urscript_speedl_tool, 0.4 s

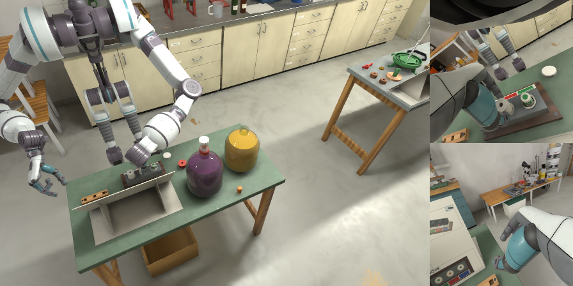R -698 1021 655, 63 75 -20, -30 0 -95, 24, tips 21 27 153, 22 89 155, 8 54 93. L -368 1086 825, 0 100 0, 57 0 -82, 18, tips 21 -30 153, 23 -82 155, 9 -55 79. Base. Camera 1185, 1 74 68, 100 -1 0

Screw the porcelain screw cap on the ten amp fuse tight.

speedl(in_tool([0.000, 0.000, 0.000, 0.00, 0.00, 0.00]), a=5) # right
rq_move(203) # right
set_thumb([0.000, 0.000, 0.000]) # right
set_index([0.000, 0.000, 0.000]) # right
set_middle([0.000, 0.000, 0.000]) # right
speedl(in_tool([-0.001, -0.001, 0.001, 0.00, 0.00, -0.66]), a=5) # left
rq_move(205) # left
set_thumb([0.000, 0.010, 0.000]) # left
set_index([-0.001, -0.008, 0.001]) # left
set_middle([0.000, 0.000, 0.000]) # left
set_base([0.000, 0.000, 0.000])
